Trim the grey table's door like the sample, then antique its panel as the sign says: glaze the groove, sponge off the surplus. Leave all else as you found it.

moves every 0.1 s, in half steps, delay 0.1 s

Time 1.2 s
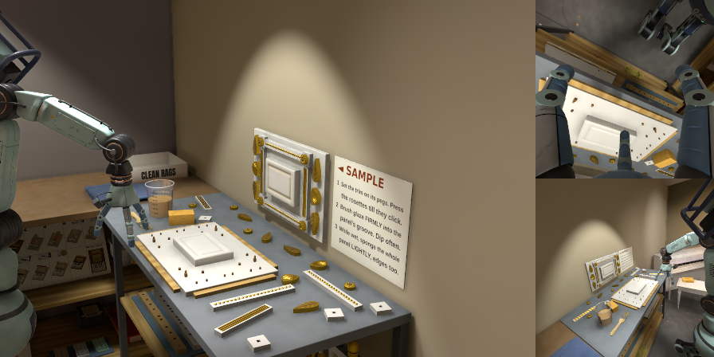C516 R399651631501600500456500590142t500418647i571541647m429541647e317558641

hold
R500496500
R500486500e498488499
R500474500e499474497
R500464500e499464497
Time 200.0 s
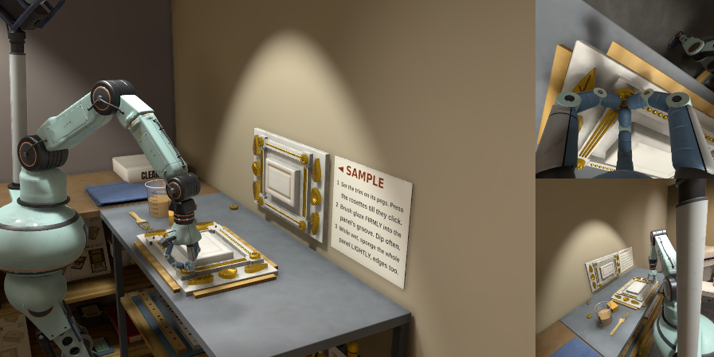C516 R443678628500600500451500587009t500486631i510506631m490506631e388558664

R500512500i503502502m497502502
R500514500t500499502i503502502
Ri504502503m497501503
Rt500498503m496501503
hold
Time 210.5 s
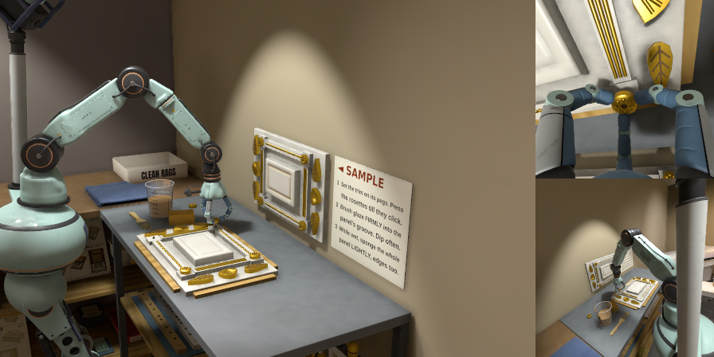C516 R456675722505600496527502596030t500476632i520511632m480511633e391552715

R505514503
R504514502
R500512500
R500512500
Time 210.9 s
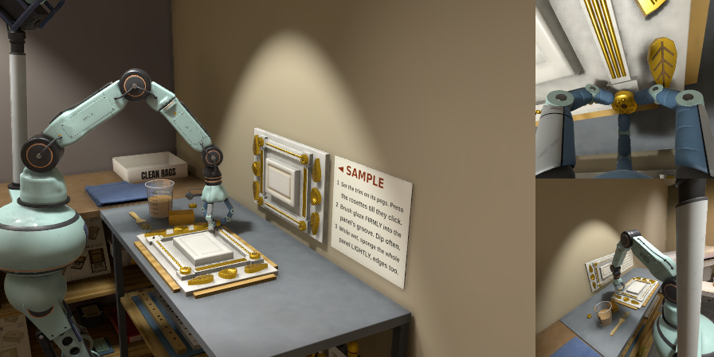C516 R457678722506600496527502596030t500476632i520511632m480511633e392554715

R500512500
R500512500
hold
hold
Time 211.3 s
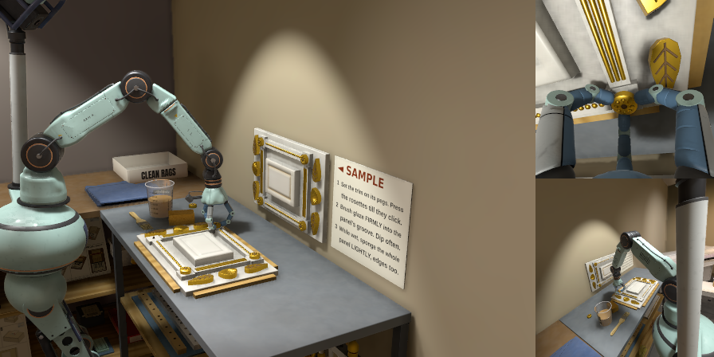C516 R457680722506600496527502596030t500476632i520511632m481510633e393555715

Rt500503499m503497499
R500502500m503497498
hold
Rt500501500i499499500m501499500
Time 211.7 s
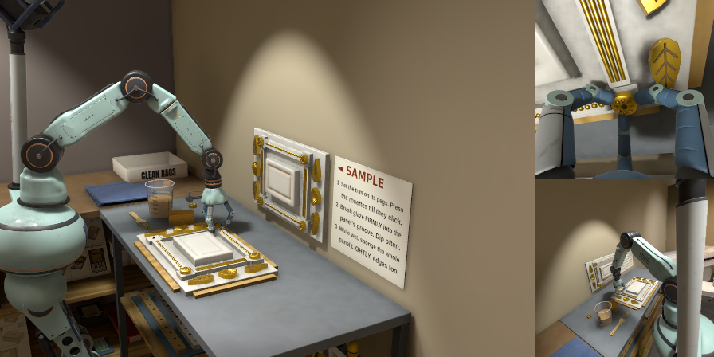C516 R457680722506600496527502596030t500476632i520511632m480510633e393555715

Rt500499500i501501500m499501500
Rt500496500i503502500m497502500
Rt500496500i503502500m497502500
hold
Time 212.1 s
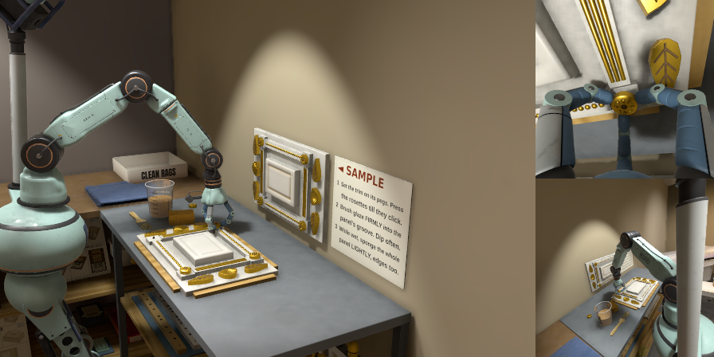C516 R457680722506600496527502596034t500474632i522512632m479511633e393555715

Rt500499500i502501500m497502500
hold
hold
R500492500
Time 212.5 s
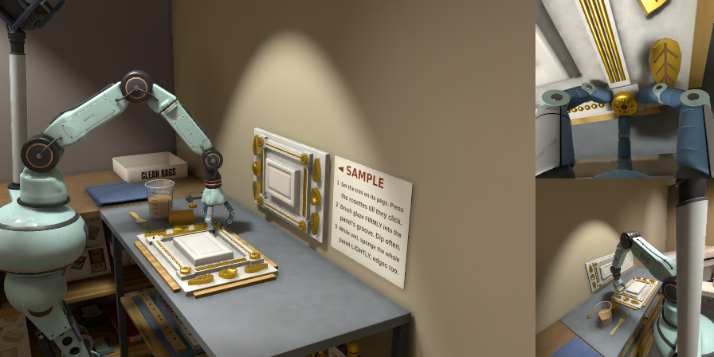C516 R457680722506600496527502596039t500472632i524513632m476513633e394555715

R500486500
R500482500
R500484500t500507500i495498500m506498500
R500488500t500513500i490495500m511495500
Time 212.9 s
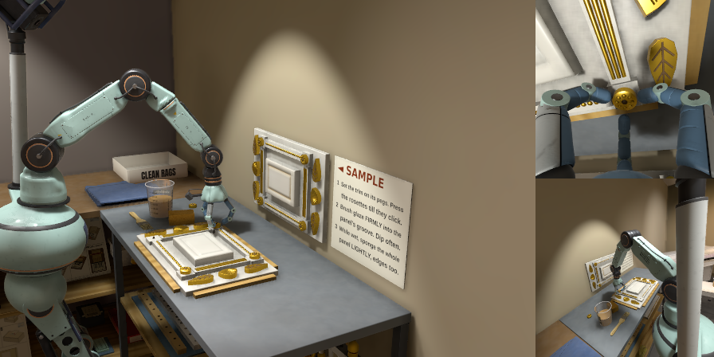C516 R457677722506600496527502596040t500472632i524513632m475513633e393554715

R500492500t500512500i490495500m511494500
Rt500499500i499500500m501499499
Rt500500499i496498498m504498497
Rt500501500i497498500m503498500
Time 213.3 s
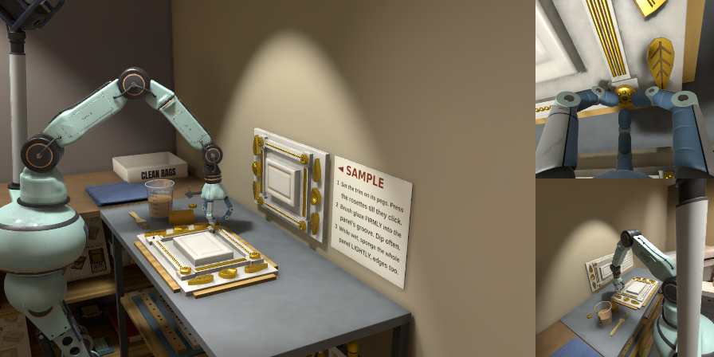C516 R457676722506600496527502596022t500481632i516509632m484509632e392553715

hold
R500502500t500504500
R500504500t500502499i498499499m502499499
R500504500t500502500i499500500m501500500
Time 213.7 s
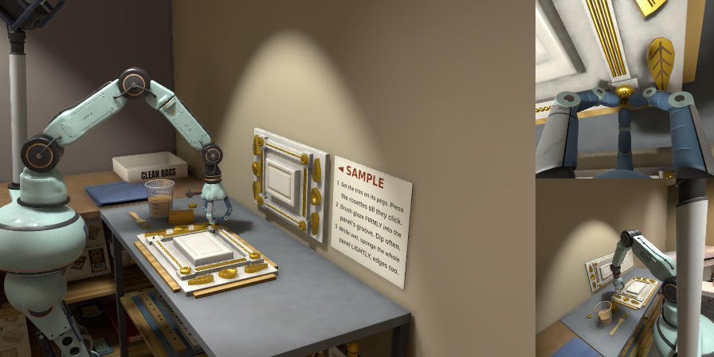C516 R457676722506600496527502596014t500485632i513507632m487507633e392553715

R500504500t500501500i498499499m503498499
R500506500t500499501i501500501m500500501
R500508500t500500501i500500501
R500508500
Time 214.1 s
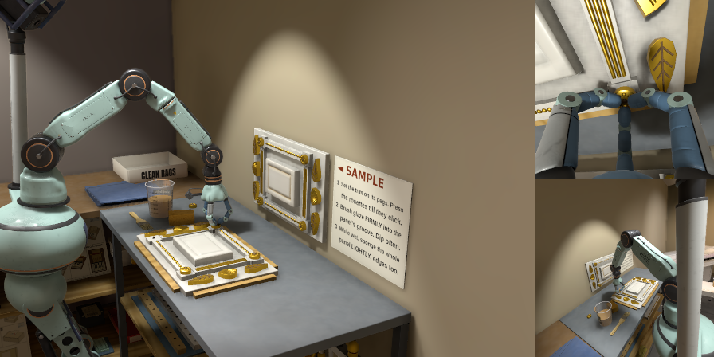C516 R457677722506600496527502596011t500485632i512507632m489506632e392554715

R500510500m499501500
R500512500
R500514500i501501501
Ri501501502m499501501
hold
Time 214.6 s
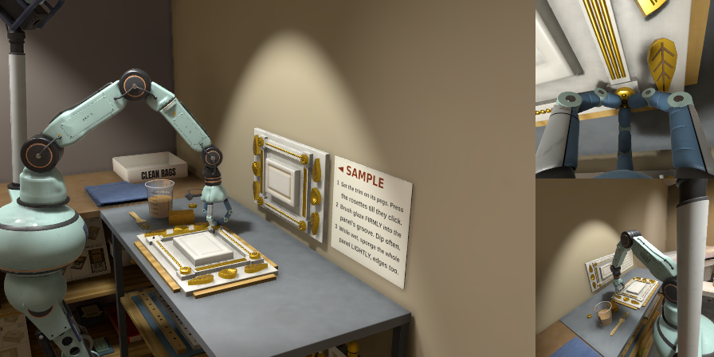C516 R457678722506600496527502596011t500486632i512507631m488507632e393554715

Rm498501501
Ri501501503
Ri502501504
R500502500t500499502
R500490500
R500476504m500500501
R496468511t500494500i506503501m496502500
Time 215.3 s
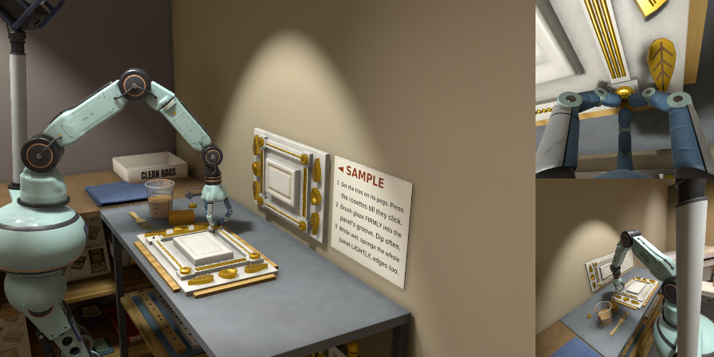C516 R457676722506600496527502596014t500485633i513508634m487508633e392554715

R488472530500502500500t500485500i513507499m488507500
R480478548500504500500t500486499i511507498
R471486569500506500500
R465490584501508503500t500497500i503502499
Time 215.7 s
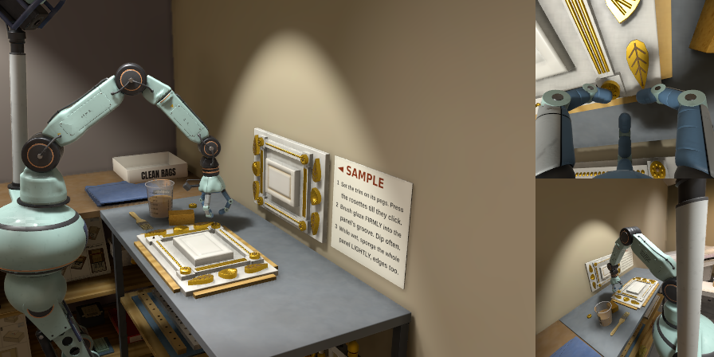C516 R454670730506600496529502596039t500472633i523514633m477513633e388549718

R461494595503508504500t500499500
R460498597504510502500
R459500599504510502500
R458500600503510504500
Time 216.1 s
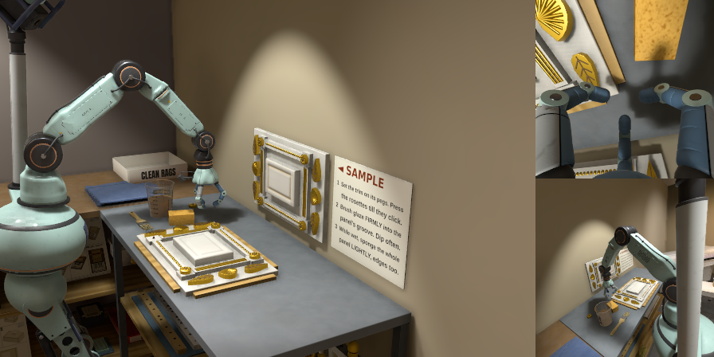C516 R445669751504600497536501593043t500470633i525515633m475515633e384548727

R460502597503512504500t500501500
R459502599503512504500
R458502600504510502500
R461502600504510502500
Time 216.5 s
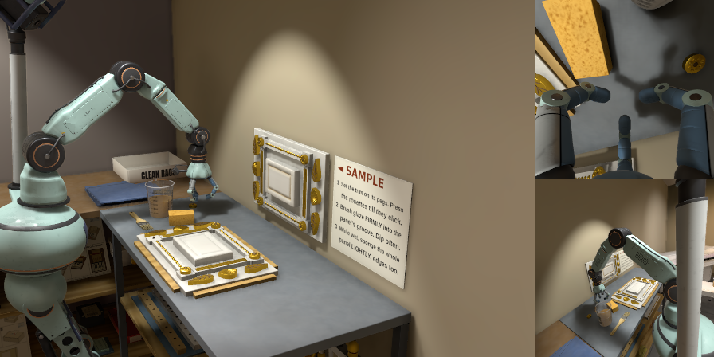C516 R436670773502600498544501590042t500471633i525515633m475515633e380550738

R463508592504510502500
R464514585502508501500
R470518575502506501500
R478520556
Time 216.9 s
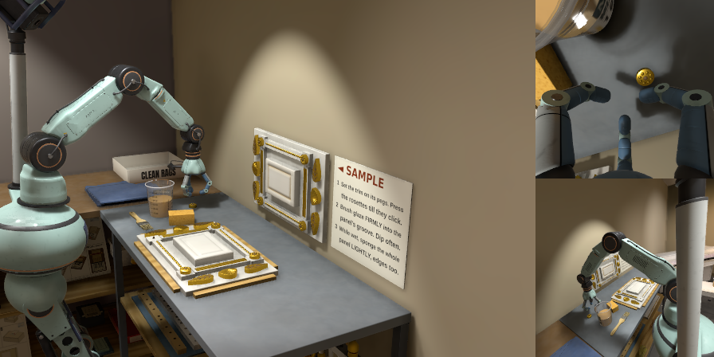C516 R428672793501600499550500587042t500471633i525515633m475515633e377553748

R484518537502502501500
R490514522
R496508511
hold
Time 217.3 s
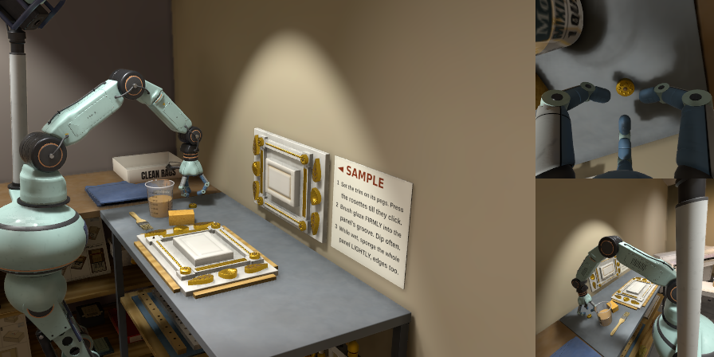C516 R425675801500600500551500586042t500471633i525515633m475515633e376558754

hold
hold
R501508498
R501518498
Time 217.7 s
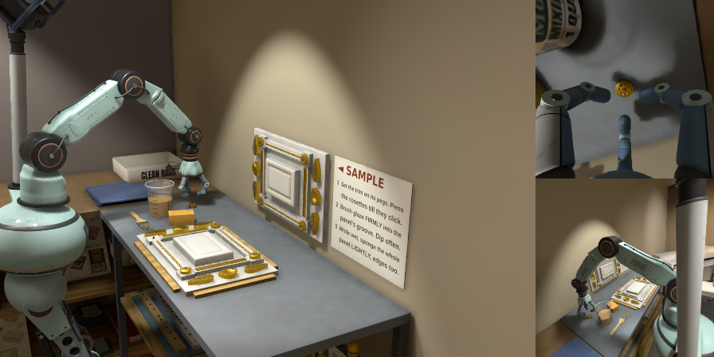C516 R425675801500600500551500586042t500471633i525515633m475515633e376558754

R503528499
R503536499
R501542498
R500538500
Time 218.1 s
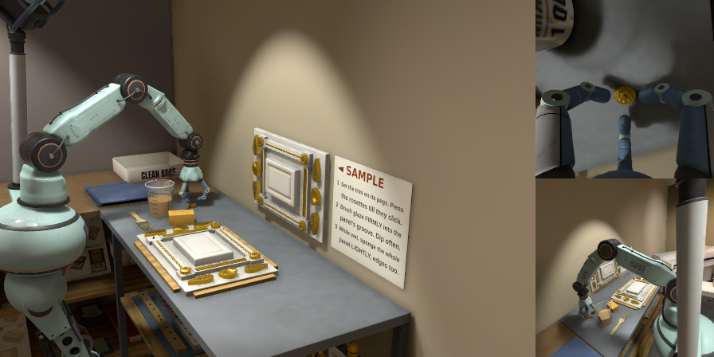C516 R425682800500600500551500586042t500471633i525515633m475515633e378562755

R500528500
R500518500
R500510500
hold
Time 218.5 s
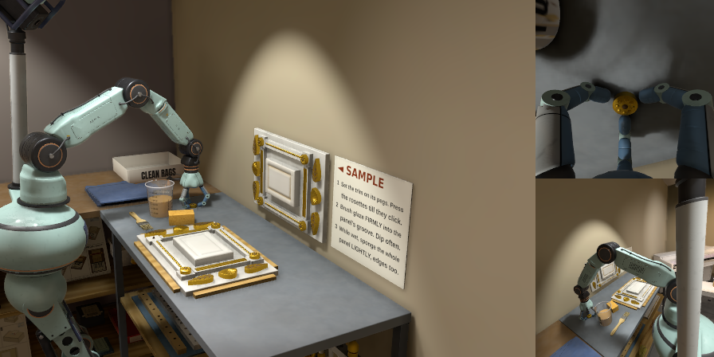C516 R425688800500600500551500586042t500471633i525515633m475515633e379566756

hold
Rt500506500i496497500m505497500
hold
Ri496497500m505497500
Rt500503500i496498500m505497500
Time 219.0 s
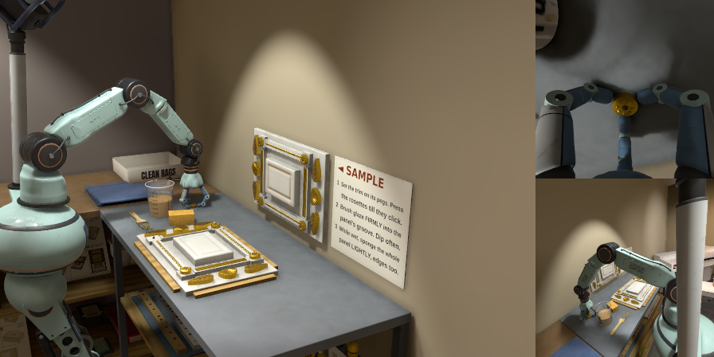C516 R425688800500600500551500586035t500475633i523513633m478513633e379566757

Rt500503500i496498500m502499500
Rt500499499i498499499m502499498
Rt500501498i495498497m505497497
hold
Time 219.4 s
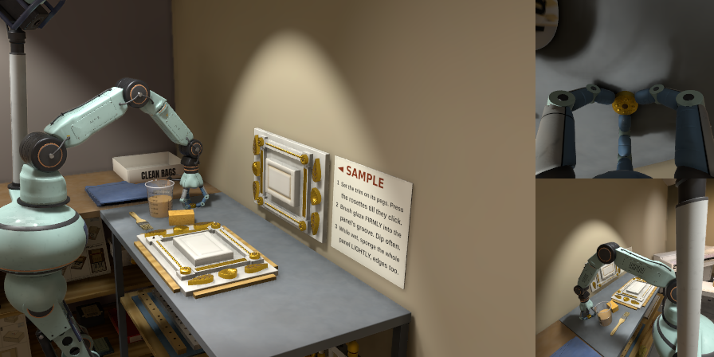C516 R425688800500600500551500586031t500476633i521512633m480511633e379566757

Ri496498498
Rm504498498
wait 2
R500488500
R501474498502502501500
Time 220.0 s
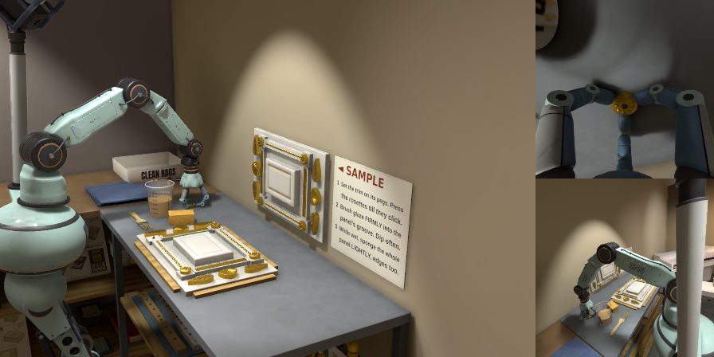C516 R425688800500600500551500586030t500476632i520511632m481511633e379566756

R501458494
R502446485499502502500
R503446465497504501500
R506454444500504500500
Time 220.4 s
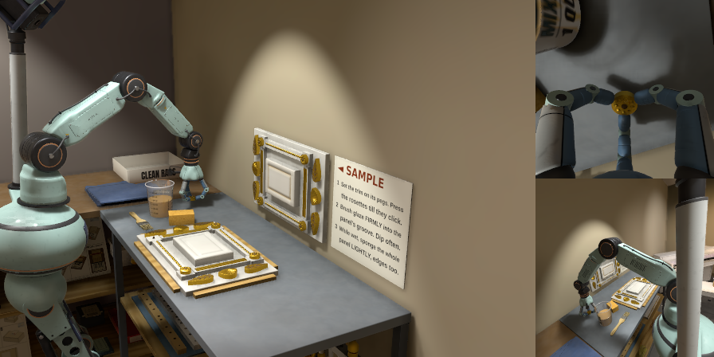C516 R425678798500600501552500585030t500476632i520511632m481511633e377560754

R508468420500504500500
R508480404500506500500
R509490393499508502500i497497498
R507496392499508502500
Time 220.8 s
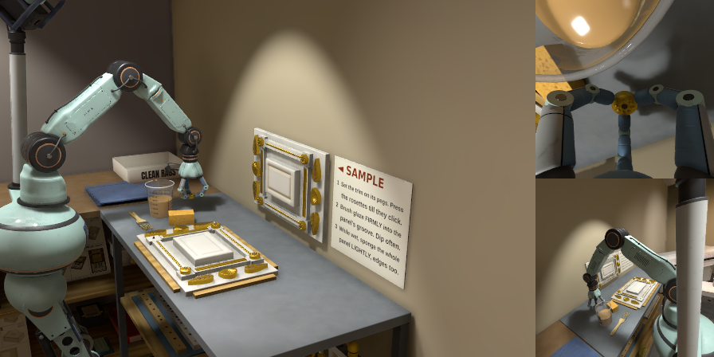C516 R427672780500600501556499583030t500476632i520511632m481511633e377550744

R503500392497508501500
R499500394498508499500
R494500391500508500500
R488500393500508500500
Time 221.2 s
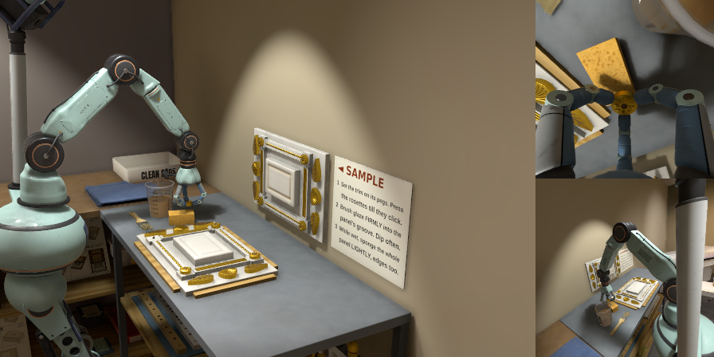C516 R428672756500600501561499579030t500476632i521510632m481511632e377543732

R484500397497508501500
R476500398497508501500
R468500398499508502500
R461500401500508500500
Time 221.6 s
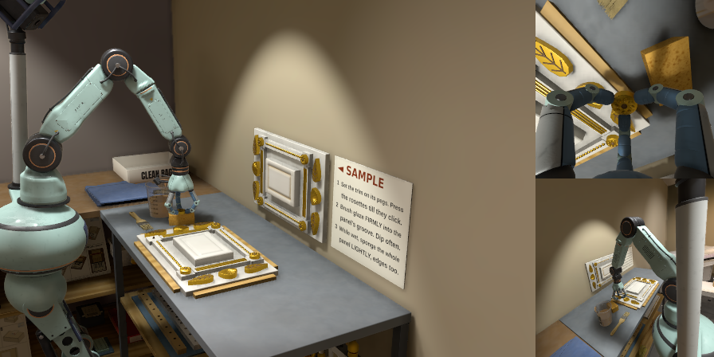C516 R423672733500600501566499575030t500476632i521510632m481511632e376538720

R456500402498508499500
R454500406497506501500
R455502409499506502500
R457504412499506502500
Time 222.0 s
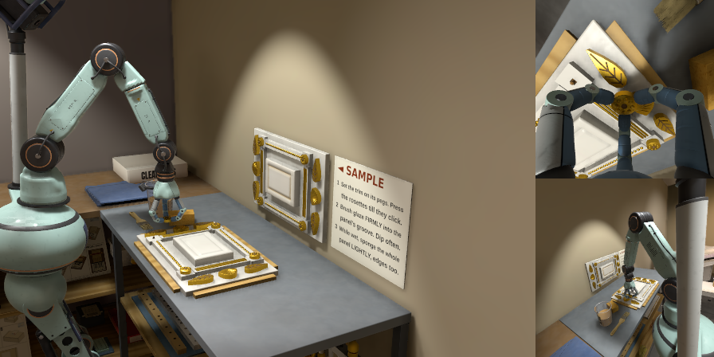C516 R414672711500600501569499572030t500476632i521510632m481511632e373533710

R465506426m503497498
R475510443498502499500
R485512462
R491512475499502502500
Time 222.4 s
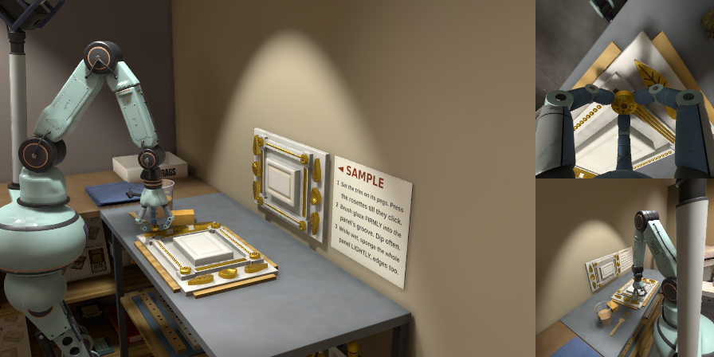C516 R407673696500600501571499570030t500476632i521510632m481510632e372531701

R498506487
R500502496
R500500500
hold
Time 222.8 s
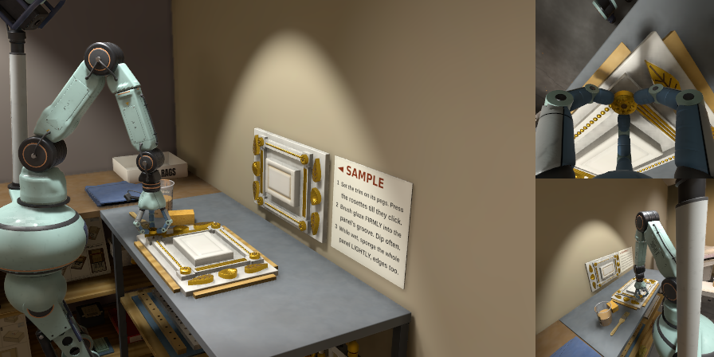C516 R406675694499600501572500570030t500476632i521510632m481510632e373532699

hold
R502506501498500499500
R504514502
R504516502
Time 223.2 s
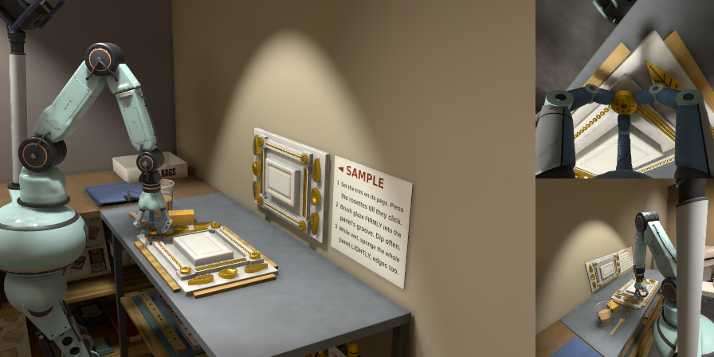C516 R406676694500600500572500570030t500476632i521510632m481510632e373533700

R502514501
R500512500501500498500
R500512500
R500510500
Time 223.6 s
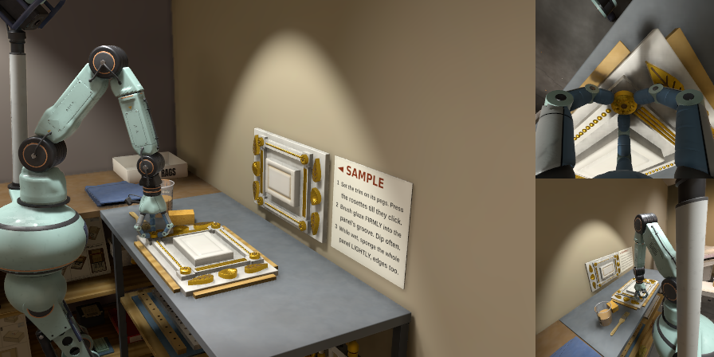C516 R407679694500600500572500570030t500476632i521510632m481510632e376535700

R500510500
hold
R500502500
hold
hold
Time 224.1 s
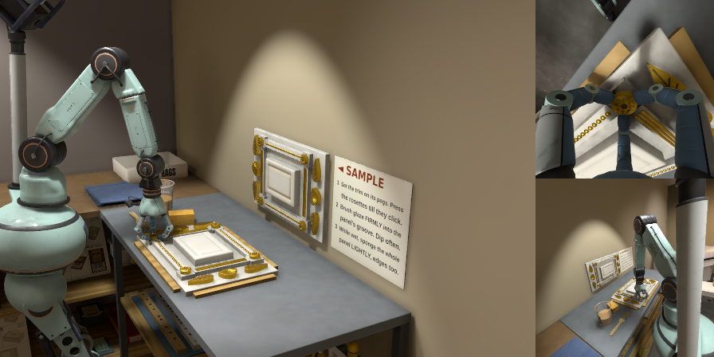C516 R407680694500600500572500570030t500476632i521510632m480510632e378536699

Ri498499499m502499499
Rt500501500i499500500m501500500
Rt500499500i501501500m499500500
Rt500496500i503501500m497501500
Rt500496500i503502500m497502500
hold
Rm497502500
Ri501501500m498502500
